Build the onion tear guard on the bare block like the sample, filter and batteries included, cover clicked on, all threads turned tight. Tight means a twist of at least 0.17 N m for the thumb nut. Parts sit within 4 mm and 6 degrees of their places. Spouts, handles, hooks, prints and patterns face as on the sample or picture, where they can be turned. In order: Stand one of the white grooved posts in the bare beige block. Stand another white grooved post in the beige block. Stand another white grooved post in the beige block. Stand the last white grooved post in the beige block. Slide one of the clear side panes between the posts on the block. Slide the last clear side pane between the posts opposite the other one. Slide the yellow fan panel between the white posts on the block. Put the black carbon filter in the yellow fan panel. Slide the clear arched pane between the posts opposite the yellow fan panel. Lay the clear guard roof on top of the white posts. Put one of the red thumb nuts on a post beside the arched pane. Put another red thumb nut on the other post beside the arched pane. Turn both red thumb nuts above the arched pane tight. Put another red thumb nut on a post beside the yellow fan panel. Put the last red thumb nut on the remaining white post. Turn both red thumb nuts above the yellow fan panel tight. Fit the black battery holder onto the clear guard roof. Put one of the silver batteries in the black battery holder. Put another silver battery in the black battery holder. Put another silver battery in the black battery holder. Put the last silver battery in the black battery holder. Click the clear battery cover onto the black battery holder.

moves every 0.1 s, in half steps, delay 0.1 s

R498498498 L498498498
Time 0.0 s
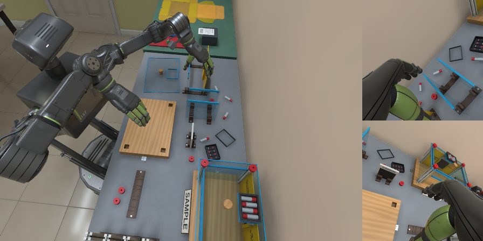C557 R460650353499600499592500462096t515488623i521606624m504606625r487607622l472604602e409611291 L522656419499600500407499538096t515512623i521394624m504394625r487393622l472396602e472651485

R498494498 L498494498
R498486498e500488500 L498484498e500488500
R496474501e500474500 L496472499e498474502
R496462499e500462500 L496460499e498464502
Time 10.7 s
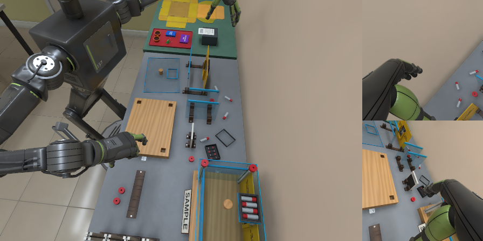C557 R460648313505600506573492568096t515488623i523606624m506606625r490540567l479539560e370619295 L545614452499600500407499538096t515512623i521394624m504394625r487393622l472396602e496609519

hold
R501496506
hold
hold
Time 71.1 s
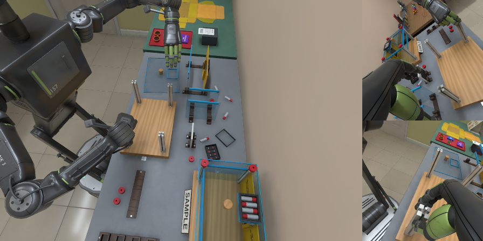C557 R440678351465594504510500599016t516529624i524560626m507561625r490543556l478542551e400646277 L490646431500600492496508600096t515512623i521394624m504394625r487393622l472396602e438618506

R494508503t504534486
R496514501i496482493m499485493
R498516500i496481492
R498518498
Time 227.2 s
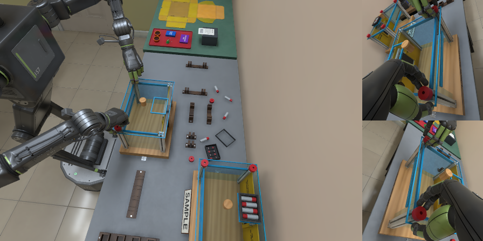C557 R439672350499600499527502596032t515523625i524570626m506570625r490540566l479539559e379617279 L446671421499600500453499588031t515476624i524430625m507430625r490460565l478460559e412612514

R500498502500410500500 L498498500500416500500
R500496502500406498500 L500496500500408500500l500501500
R498498502500402498500e572500556 L500496500500402500500
R498498502500400500500 L500496498500398498500
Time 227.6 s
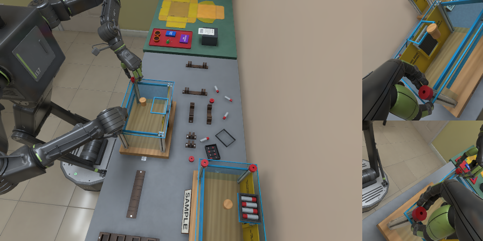C557 R439672351499600500469500595032t515523625i524570626m506570625r490540566l479539559e392620287 L446671421499600500415499553031t515476624i524430625m507430625r490460566l479460559e416613509

R500498502500400500500 L498498498500398498500
R498498502498398500500e560498568 L498498500500398500500e547498398
R498498502498408500500e547484558 L496500499502408502500e537470409
R498498502498446500500 L496498501502444500500
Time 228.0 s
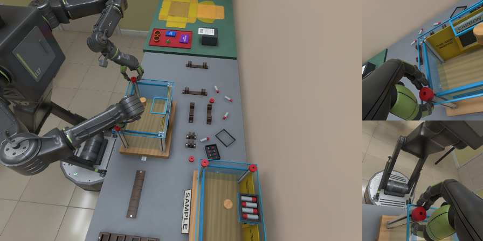C557 R440672351499600501413498549032t515523625i524570626m506570625r490540566l479539559e405619300 L446671421500600499402500482031t515476624i523430625m507430625r490460566l479461559e427614491

R498498500500482500500 Le506484477
R496498499 L496498501502496500500
hold
hold
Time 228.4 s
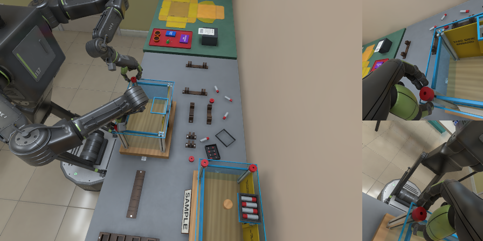C557 R440672351498600500402498517032t515523625i524570626m506570625r490540566l479539559e408618304 L446671421500600500414500449031t515476624i524430625m507430625r490460566l479461559e429610483

Rt500506500i500494500m500496501 Lt500496500i500504500m500504500
R498500502498502498500 L502500502500502500500
R496498501498512498500t500506500i500494500m500495500 L502498502500514500500t500496500i500504500m500504500
R494498501500544500500t500501499i500499499m500494499 L500498502498546502500t500496500i500504500m500504500
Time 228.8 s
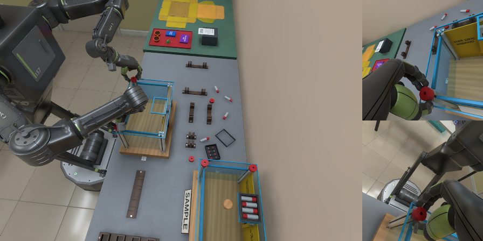C557 R440672351499600500402499518025t515527625i524566626m506567626r490540566l479539559e408618304 L446671421500600500413500450025t515473624i524433625m507433625r490460566l479461559e429610483

R496498501500576500500m500494499 L498498502500578502500t500501500i500504500m500504500
R498498502500592500500t501505499i500497499m500499499 L498498502500592500500t500498500i500501500m499500500
R498498502500594500500t501514497i499493499m500497498r500500498l500500499 L496500501500594500500t501489497i499503499m500502499r500500498l500499499
R498498502500594500500t502521494i499490498m500494497r500500497l500500497 L496500501500594500500t501481494i499505498m500505497r500500497l501500497
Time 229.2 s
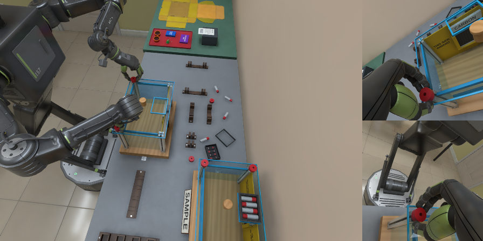C557 R439672351499600499421500561023t515526624i524565625m506564626r490540566l479539559e402619296 L447671421499600500400499496023t515474625i524436625m506436625r490460566l479461559e424610496

R498498502500592500500t503521494i498489497m500492497 L498500500498596500500t501480493i499508497m500508496r500500497l501500497
R498498500500592500500t503515496i499492498m500494498r500500497l501500497 L498498500498592500500t501481494i499510497m499509496r500500497l501499497
R498498500500592500500r500500497 L498498502500586500500t501482495r500500497l501500498
R500498500500594500500t503515496i498491498r500500497l501501498 L498498502500582500500m500509497r500500497l500500498
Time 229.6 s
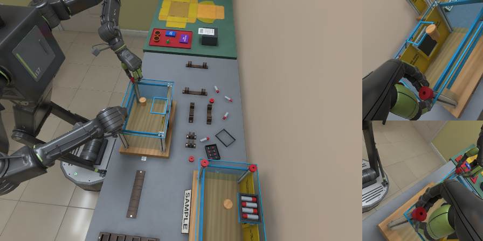C557 R439672351499600499478501598020t514529624i524564626m506564625r490540563l479539556e388620285 L446671421499600501421499561019t515470624i524435625m506436624r490460563l479461556e415611510

R500498500500594500500t503517495i498490497m500493497r500500497l500500498 L500498500498578500500r500500497l500500498
R498498502500592500500t503519494i498489497m500492497l500500498 L500498500498574500500
R498498502500588500500t504521493i498489496r500501497l500500498 L500498502500578500500t501482494r500499497l500499498
R498498502500584500500l500501498 L498498502500586500500
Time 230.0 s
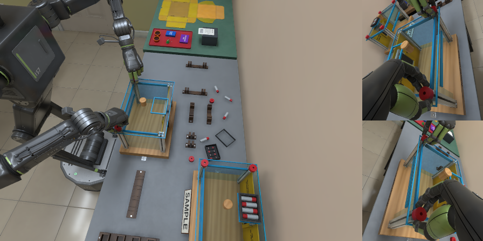C557 R439673351498600498545502589020t514529624i524563626m506564625r491540559l479540554e376619278 L447671421500600501466499594019t515470624i524435625m506436625r491460559l479460553e412611513

R500498500500580500500i498489496 L496498501500592500500
R500498500500578500500t504520494r499501499l500501499 L496498499498594500500r499499499l500499499
R500500502500582500500 L496500499498594500500
R500498502500588500500 L496500499500596498500
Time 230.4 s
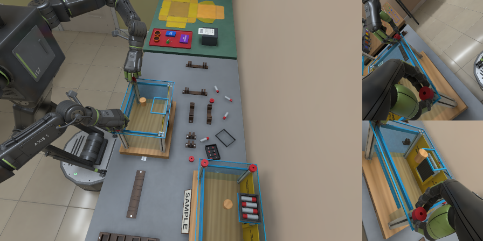C557 R439673351498600499584502555019t514529624i524564625m506564625r491541557l479541552e374618277 L446671421500600501522499597019t515470624i524435625m506436625r491459557l479459552e418617506

R500498500500592500500r500501499l500501499 L498498502500596498500r500499499
R500498500500594500500 L498498502500596500500
R498498500498594500500 L497500504500594500500
R498500500498594500500 L497500504500594500500
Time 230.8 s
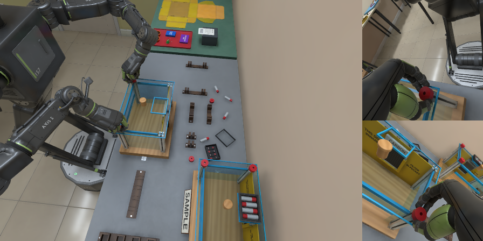C557 R439672351499600500599501485019t514529624i524563625m506564625r490542556l478542551e386620283 L446671421501600499585500553019t515470624i524435625m506436625r490458556l478459551e427621491

R498498502498578500500 L497498504500578498500
R498498502498542502500 L498498502500540498500
L498498502502510500500
L495498503502500500500
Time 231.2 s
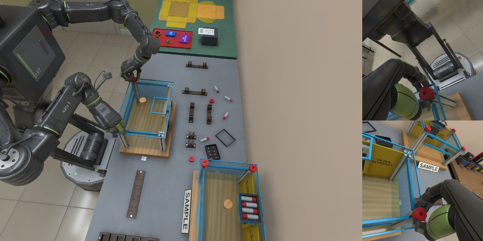C557 R440672350500600499578500438019t514529624i524563625m506564625r490542556l478542551e398623293 L446671421500600498600500503019t515470624i524435625m506436625r490458556l478459551e431621479

R498498502500500500500
L498498502
Rt505521493i498488496r500501500
Rt503512497i499493498m500496498 Lt501490497i499505498m500505498e500494498
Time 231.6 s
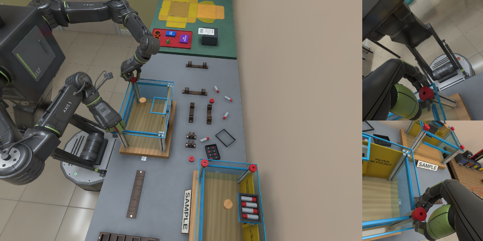C557 R439672351499600499578500437019t514529624i524563625m506564625r490542556l478542551e399623293 L446671421500600499600500503019t515470624i524436625m506436625r490458556l478459551e431621479

R495498503498496502500t500501500i500499500m500499500r500499500 L500500502500498500500t500499500i500501500m500501500
R495498505498494502500t500498500i500502500m500502500r500499500 L502500502502494500500t500502500i500498500m500498500
R497498504500492500500t500496500i500504500m500504500 L500500502502490500500t500504500i500496500m500496500
R498500502500474500500t500496500i499505500m500506500r500500502l500499501 L498500502500472500500i500496500m500496500
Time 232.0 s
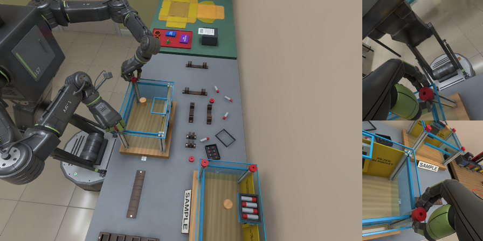C557 R439672351499600498579500439023t514527625i525565625m506565625r490542556l478542551e399622293 L447671421500600500600500506023t515472624i524434625m506434625r490458556l478459551e431620479

R498498502500438500500i499505500r500499504l500499503e448486455 L498498502498438500500e488504547
R496498499500410500500t500498500i499502500m500502500r500497504l501498506 L498496502500412500500t500502500r500502503l500501503
R496498499500400500500i500501500r500499506l500499504 L496496501500400500500m500499500r500502506e466498584
R496498499502400500500 L496498501498398500500r500500505l501503504
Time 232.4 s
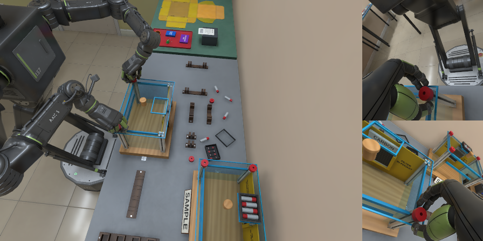C557 R439673351498600498597501474031t514524625i524570625m506570625r490541560l478540554e389621285 L447671421500600501590500544029t515475624i524431625m506431625r490458557l478459552e428621488

R498498500502404500500r500501503l500500502e429490462 L497498504498402500500r500500503l501501505
R500498502502408498500r500500502 L500496502498404500500r500500502
R502498500502414498500r500500502e474484488 L500498502500406500500r500500502
R500498500502420500500l500500502 L498500502500410500500r500500502l500500502
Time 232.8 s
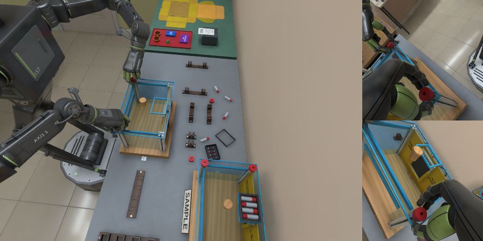C557 R439673351499600498586502551031t515523624i524570625m506570625r490540565l478540557e375619277 L446671421500600501529499596030t515476624i524431625m506430625r490459563l479461558e419619505

R500496500502424500500 L498496500498416498500r500500502
R500496500500426498500 L496496499498422500500r500500502
R498498500500420498500l501499501 L496496501498424502500
R498498500500414500500 L498498500500426500500
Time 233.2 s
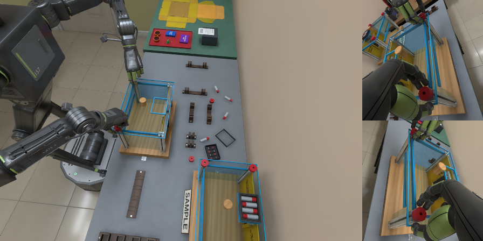C557 R439672351499600499546502589032t515523624i524570625m506570625r490541566l478540559e375618277 L446671421500600500469499595031t515476624i524431625m506430625r490459565l479461560e412615513

R498498502500408500500 L498498500500424500500
R500498502500408500500e563510536 L498500500500418500500
R500498502500406500500 L498498500500412500500
R500498502500404500500 L500496500500406500500
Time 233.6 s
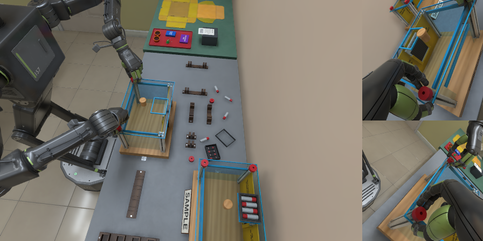C557 R439672351499600499480501598032t515523624i524570625m506570625r490540566l479539560e386621283 L446672421499600501422499563031t515476624i524431625m506430625r490459566l479461560e413614512

R498498502500400500500e572498558 L500496500500400498500e552502425
R498498502500400500500e571486564 L500498498500396498500
R498496502500400500500 L498498500500398500500
R498496502500400498500e555490563 L496496499502398500500e545492398
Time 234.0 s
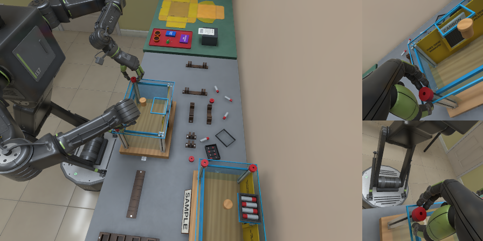C557 R440672351499600500420499560032t515523624i524570625m506570625r490540566l479539560e400620295 L446671421500600499400500495031t515476624i524431625m506430625r490459566l479461560e423615499

R498500502500418500500e538484551 L496500499502416500500e532472412
R498498500498458500500 L498496500502456500500
hold
hold
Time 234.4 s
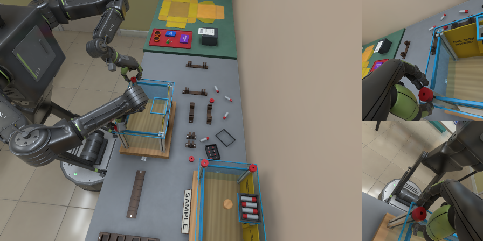C557 R440672351499600500401499517032t515523624i524570625m506570625r490540566l479539560e408618304 L446671421500600500414500450031t515476624i524431625m506430625r490459566l479461560e429612483

hold
R498498502t500506500i500495500m500495500 Lt500496500i500504500m500504500
R496498501500502500500 L500498502500502500500
R496498501500522500500i500495500m500495500 L502498502500522500500t500496500i500504500m500504500
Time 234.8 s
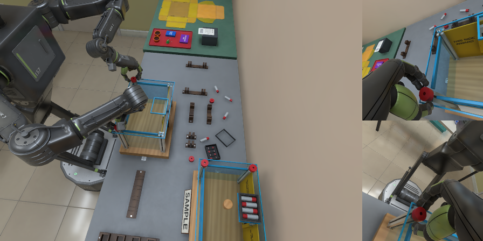C557 R440672351499600499402499518026t515526625i524567625m506567625r490540566l479539560e408618304 L446671421500600500413500450027t515474624i524433625m506432625r490459566l479461560e429612483

R496498501500556500500i500495500m500495500 L500498502500556500500t500496500i500504500m500504500
R496498501500582498500i500499500m500499500 L498498502500584500500t500501500i500504500m500504500
R498498502500592500500t502509498i499497499m500497499r500500499l500500499 L498500502500594500500i500504500m500499500
R498498502500594500500t503518495i499494498m499494497r500500497l500500497 L498500502500594500500t501493498i499501499m500502499
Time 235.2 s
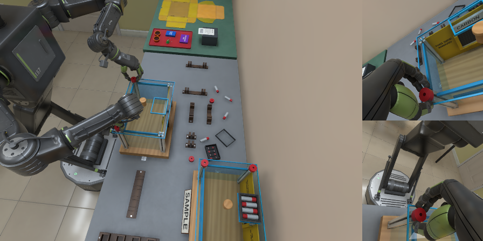C557 R439672351500600499418500558022t514527625i524564626m506565626r490540566l479539560e404619298 L447671421499600501400499492023t515474625i524437625m506436625r490459566l479461560e426611492

R498500502500594500500t503522493i498491497m499492496l501500497 L496500501498594500500t501484496i499503499m500505498r500500498l500500498
R498498500500592500500t502520493r500500497 L496500501498594500500t502478494i498507498m499509497r500500497l501500497
R498498500500592500500t502520494i498489497m500491497r500500497l501501497 L498498502500592500500t501480494i498509497
R500498502500594500500 L500498502500586500500i498510497m499510496r500500497l501499497
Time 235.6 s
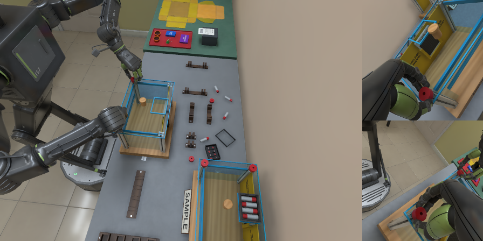C557 R439672351499600499474501597019t514530624i524565625m506564625r490540562l479539557e391621287 L446671421500600501418499558020t516470624i524436625m506435625r490459563l479461557e416612509

R500498502500594500500r500500497l500500498 L500500500498580502500m500510496r500500497
R500498500500594500500r500500497l500500498 L500498500498576500500l500500498
R500500500500590500500 L500498500500576500500r500500497l500500498
R498500502500586500500 L500500502500582500500
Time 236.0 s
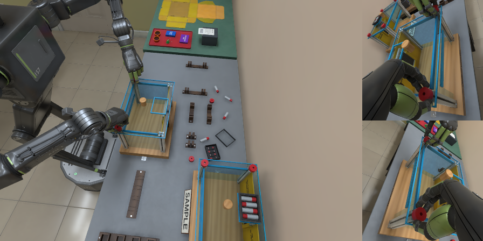C557 R439672351499600498542502591019t514530624i524564625m506564625r491540559l479540553e378619279 L446671421500600501464499593020t515471624i523436625m506436625r490459560l479460555e412612513

R498498502500582500500r499501498l500501498 L498500502500588500500r500499497l500499498
R498500500500580500500 L498498502500592500500
R500500500500580500500 L496498499500594500500
R500500500500584500500r500502499l500501499 L496498499498596500500t500482494r499499499l500499499
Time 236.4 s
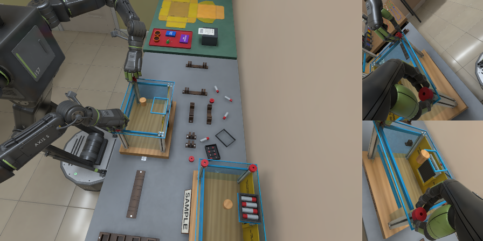C557 R439673351498600498586502551019t514530624i524564625m506564625r490541557l479541551e374618277 L447671421500600501528499596020t515471624i523436625m506436625r490459557l479459552e417617508

R500498500500590500500 L498500500498596500500
R500498500500592500500 L498500502500594500500
R500500500500594500500 L498498502500594498500
R498500500500596500500 L498498502500596498500
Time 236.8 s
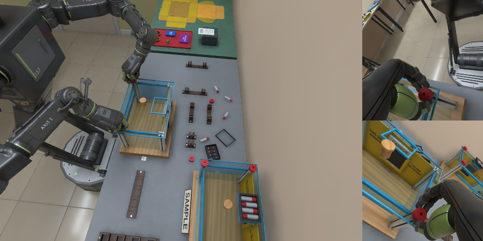C557 R439672351499600500599501489019t514529624i524564625m506564625r490543556l478542551e383620281 L446671421500600499583500556020t514471624i523437625m506436625r490458557l478458552e425621494

R498498500498594500500 L498500502500594498500
R498498502498566502500 L498498502502566498500
R498498502498530502500 L498498502502530498500
hold
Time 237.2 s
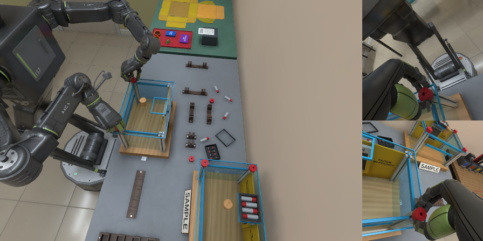C557 R440672351500600500579500438019t514530624i524564625m506564625r490543556l478542551e397623292 L446671421500600499600500503020t514471624i523437625m506436625r490458557l478458552e430622480

hold
R495500503498498502500t502513496i499493498m500494498e504488503 L500498502502496498500t501488497i499506498m500506498r500499499e502490498
R495500505498496502500t500503499i500498499m500499499e506480503 L502498502502494500500t500497500i500501500m500502500r500500499
R495500505498492502500t500498500i500502500m500501500e502482500 L500498502502492500500t500502500i500498500m500499500r500501500
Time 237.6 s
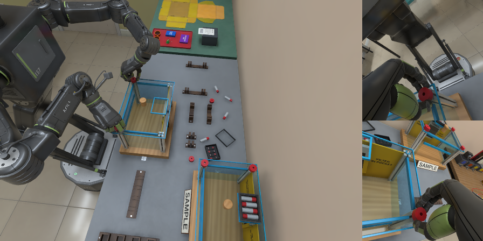C557 R439672351499600499578500438020t514529624i524564626m506564625r490543556l478542551e399622293 L446671421501600500600499504020t514471624i523437625m506436625r490458556l478458552e431621479

R496500501500484502500t500497500i500504500m500504500 L498498502500484500500t500503500i500496500m500496500r500500501
R498500500500452500500t500495500i500506500m500506500r500500501l500500501e461488465 L500500502500452498500t500503500i500496500
R498500500500420500500t500495500m500506500r500500503l500499503 L498500502500420500500t500502500m500497500
R496498501500404500500t501497500i500504500m500502500r500499503l501497504 L495496503500404500500i500498500r500501502l500501501
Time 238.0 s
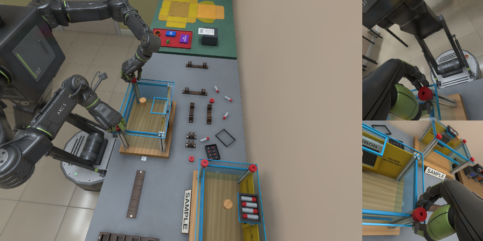C557 R439673351498600498588501452027t514526624i524567625m506568625r490543556l478542551e395619290 L447671421500600501598499521027t514474624i523433625m506432625r490458557l478458552e430621482

R496498501500400500500t501500500r500498506l500499504 L495498503500400500500t501501500r500502503e465500581
R496498499502404498500r500499504l500499502 L498498502498402500500i500499500m500499500r500503503l501503503
R498498498502408498500r500500504l500500502 L500498502498406500500i500499500r500501506l501501505
R500496498502414498500r500500502 L500498502498408500500l500500504e460486562
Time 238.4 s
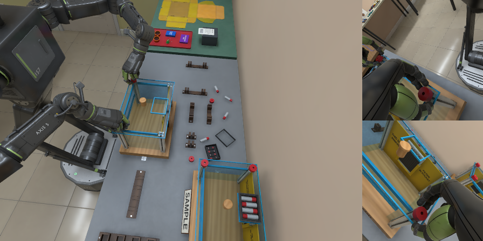C557 R438673351499600498596502529032t515524624i524571625m506570625r490541562l478539555e378618279 L446671421500600501552499585030t514476624i523431625m506430625r490461560l478461554e422621499

R502496500502420500500i500499500r500500502l501500502 L498498502500410500500l500500503
R502496500500422500500r500500502 L498496502500412500500r500500502
R500498500500424498500l500500502 L496498501498418500500r500500502l500500502
R498498500500422498500r500499501l500500502 L496496499498422500500l501500502
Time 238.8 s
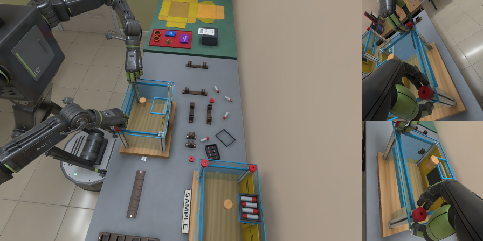C557 R439673351499600498563502578031t515524624i524570625m506570625r490541565l479539558e373617277 L447671421499600501490499599031t514476624i523430625m506430625r490460565l478461558e414617511

R498498500500414500500r500499501 L496498499500422500500
R498498502500408500500 L498498500500422500500
R500498502502408500500 L498498502500420500500
R498498502502408500500 L500498500500414500500
